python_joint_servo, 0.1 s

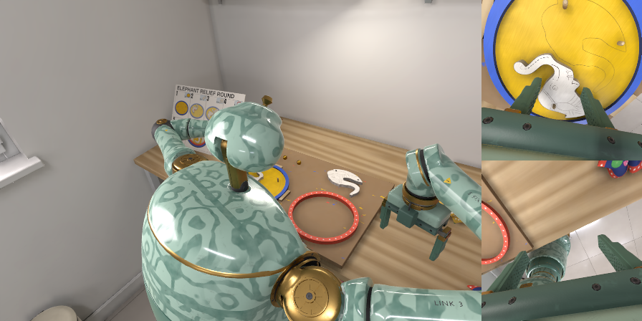R joints 131 56 -96 125 -108 116 -150, 416 -228 996, 0 0 -100, 0 -100 0, 110. L joints 94 87 -83 133 121 -107 25, 376 367 858, 0 0 -100, -82 -57 0, 63. Torso joints 207. Base. Camera -104 -430 1597, 40 71 -58, 81 -57 -13
right.servo_j([2.288, 0.982, -1.677, 2.180, -1.878, 2.033, -2.621])
right.gripper.move(0.110)
left.servo_j([1.637, 1.517, -1.445, 2.314, 2.115, -1.862, 0.430])
left.gripper.move(0.063)
torso.move(0.207)
base.move(0.000, 0.000, 0.000)

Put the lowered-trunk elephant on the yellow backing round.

right.servo_j([2.287, 0.982, -1.678, 2.179, -1.878, 2.033, -2.622])
left.servo_j([1.684, 1.425, -1.407, 2.272, 2.217, -1.963, 0.529])
left.gripper.move(0.071)
